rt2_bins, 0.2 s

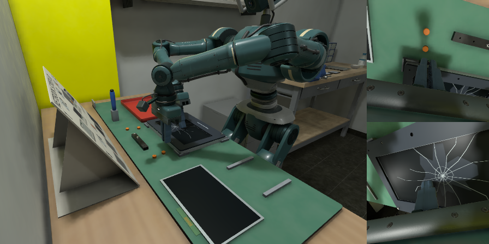R 427 2 38, 0 42 -91, 1 -91 -42, 0. L 551 99 59, -1 0 -100, 1 -100 0, 6. Base. Camera 834 639 392, -49 -77 -41, -84 53 2

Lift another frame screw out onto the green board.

0 128 128 128 128 128 128 255 152 106 127 128 128 128 255 128 128 128
